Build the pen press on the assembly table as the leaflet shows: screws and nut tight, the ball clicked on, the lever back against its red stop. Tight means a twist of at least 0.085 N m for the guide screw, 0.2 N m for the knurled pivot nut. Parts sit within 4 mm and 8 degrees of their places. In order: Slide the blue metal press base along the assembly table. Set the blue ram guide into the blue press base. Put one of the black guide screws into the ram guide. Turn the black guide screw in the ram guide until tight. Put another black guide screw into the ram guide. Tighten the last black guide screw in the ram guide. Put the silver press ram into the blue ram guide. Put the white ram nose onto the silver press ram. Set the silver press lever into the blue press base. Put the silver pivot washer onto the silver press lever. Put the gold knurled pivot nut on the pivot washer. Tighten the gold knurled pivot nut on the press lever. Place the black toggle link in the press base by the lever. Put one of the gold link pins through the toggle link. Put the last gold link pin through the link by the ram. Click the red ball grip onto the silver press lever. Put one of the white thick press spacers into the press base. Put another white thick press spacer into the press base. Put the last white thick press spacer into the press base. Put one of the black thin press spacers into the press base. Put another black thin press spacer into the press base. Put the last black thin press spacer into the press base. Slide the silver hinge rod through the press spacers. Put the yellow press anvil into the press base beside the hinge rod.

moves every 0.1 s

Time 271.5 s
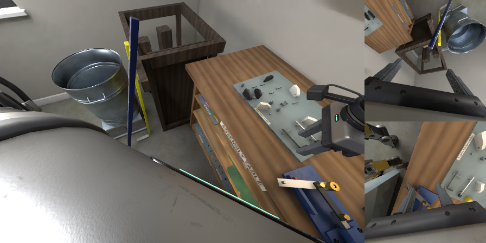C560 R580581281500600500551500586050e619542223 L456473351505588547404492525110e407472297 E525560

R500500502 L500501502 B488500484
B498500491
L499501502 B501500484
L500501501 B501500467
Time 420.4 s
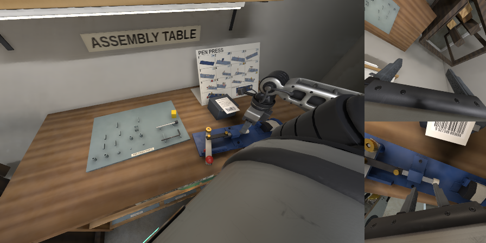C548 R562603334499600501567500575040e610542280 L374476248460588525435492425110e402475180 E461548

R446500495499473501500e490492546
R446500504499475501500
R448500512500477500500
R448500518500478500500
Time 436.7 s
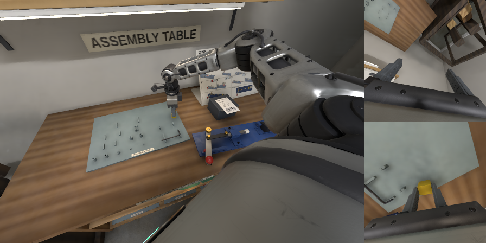C548 R485613370500600499497501600031e545528343 L374476248460588525435492425110e402475180 E461548

R500500500500500500490
R500498500500500500490
R500489500500500500490
R500478500
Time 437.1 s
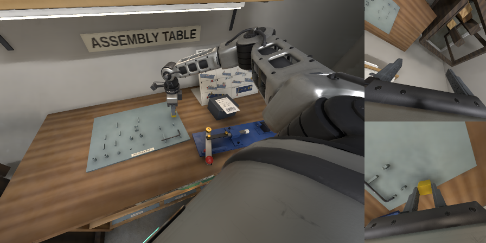C548 R485609370500600500497500600031e545527343 L374476248460588525435492425110e402475180 E461548

R504468498
R510464495
R524475487500499500500
R539489480500498500500
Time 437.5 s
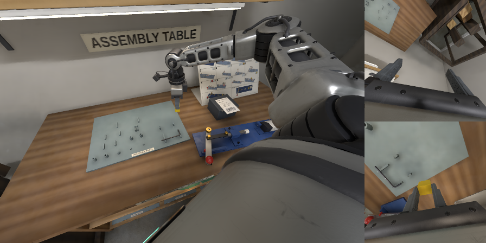C548 R493597366500600500496500600031e555522341 L374476248460588525435492425110e402475180 E461548

R546497477500498500500
R546499475499498500500
R546500475499498499500
R546501476500498499500
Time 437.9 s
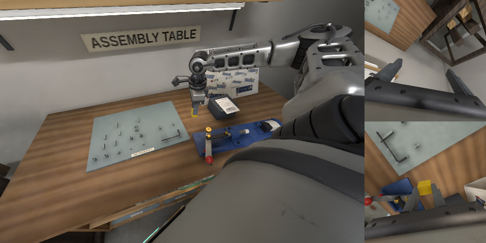C548 R513597355500600500493500600031e577524332 L374476248460588525435492425110e402475180 E461548

R547501476500498500500
R547500475499498500500
R546500475499498499500
R546500476500497499500e536521452
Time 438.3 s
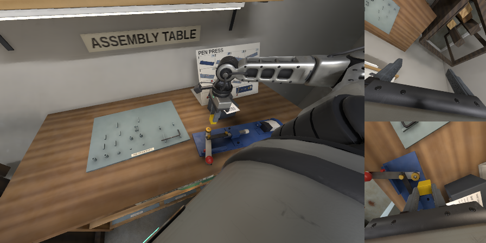C548 R534597344500600500489500599031e596530315 L374476248460588525435492425110e402475180 E461548

R547500479500497500500e531524448
R548500483499498500500e527519446
R551500490499498499500e520514449
R552500497500497499500e513511454
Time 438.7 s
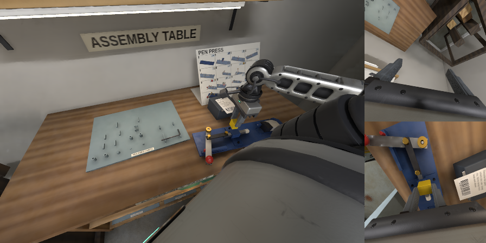C548 R556596338500600500486500599031e608539291 L374476248460588525435492425110e402475180 E461548

R552500503500497500500e508507462
R552500507500497500500e505504470
R551500509500497499500e503502478
R550501510500497499500e502499485
